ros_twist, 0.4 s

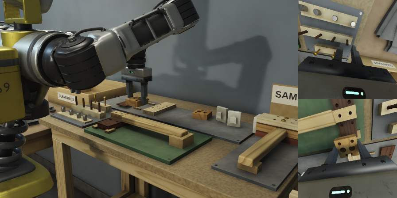R 429 -8 948, 0 0 -100, -1 100 0, 57. L 358 275 954, 0 0 -100, 0 100 0, 24. Base. Camera -303 -725 1220, 72 65 -26, 67 -75 -1

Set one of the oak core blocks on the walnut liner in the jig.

right_twist: {linear: {x: -0.069, y: 0.028, z: -0.005}, angular: {x: -0.01, y: 0.01, z: -0.02}}
right_gripper: {position: 0.047}
left_twist: {linear: {x: 0.000, y: 0.000, z: 0.000}, angular: {x: 0.00, y: 0.00, z: 0.00}}
left_gripper: {position: 0.024}
cmd_vel: {linear: {x: 0.000, y: 0.000}, angular: {z: 0.000}}
